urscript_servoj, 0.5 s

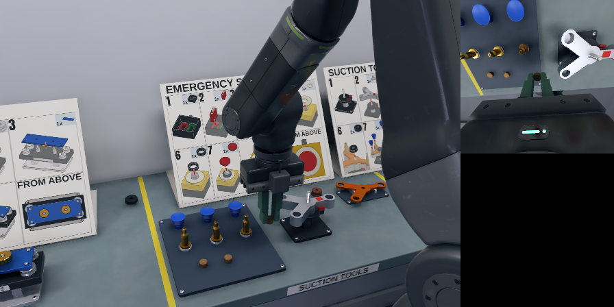R joints 2 33 109 1 37 21, 431 -75 86, 0 1 -100, -40 -92 -1, 14. Torso joints 509. Base. Camera 8 401 548, 67 -59 -46, -67 -75 -1
servoj([0.0305, 0.5797, 1.9092, 0.0118, 0.6530, 0.3716])
rq_move(223)
set_torso([0.509])
set_base([0.000, 0.000, 0.0000])

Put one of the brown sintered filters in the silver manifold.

servoj([0.2983, 0.5108, 1.8403, 0.0031, 0.7937, 0.1110])
rq_move(254)
